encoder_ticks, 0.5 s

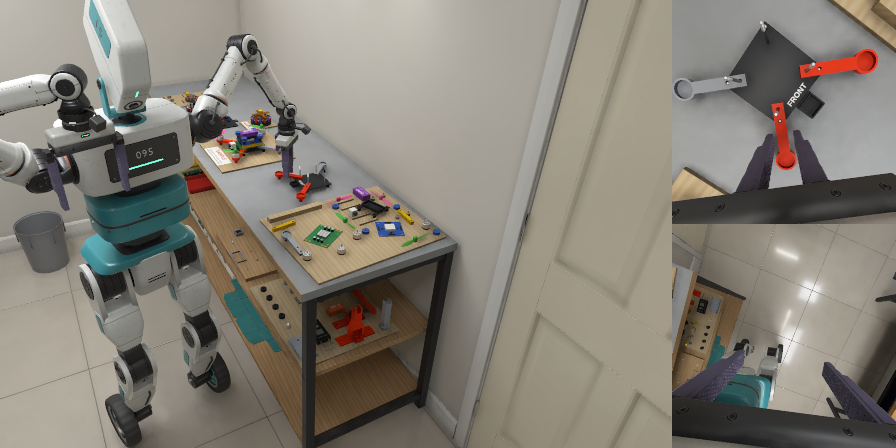R joints 155 42 -113 106 -39 102 -121, 318 -194 404, 0 0 -100, 0 -100 0, 128. L joints 30 136 -113 101 -26 30 -53, -54 641 40, 0 1 -100, 53 -85 0, 32. Torso joints 395. Base. Camera 1452 -514 1020, -61 58 -54, 67 74 3
3816,2531,764,3253,1599,3205,672,128,2392,3595,759,3201,1755,2395,1448,32,395,0,0,2048

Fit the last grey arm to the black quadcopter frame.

3816,2531,764,3254,1599,3205,671,128,2204,3643,959,3384,1723,2335,1549,32,395,0,0,2048
